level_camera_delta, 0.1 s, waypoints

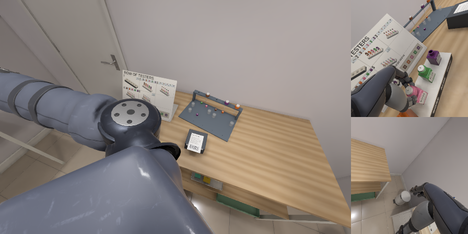R 468 199 -326, 0 100 0, 89 0 46, 96, tips 15 -12 123, 21 106 124, 4 106 125, -13 107 122, -28 104 102. L -303 609 487, 2 100 0, -72 1 -69, 20, tips 15 -28 124, 24 -62 126, 6 -64 125, -10 -43 56, -22 -41 51. Base. Head 63 51. Camera 724, 0 77 63, 100 0 0

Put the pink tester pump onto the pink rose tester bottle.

R500500500 L500500500500566500486t501478493i498512496m500510496r500500500l501501501 B500500500 E499500
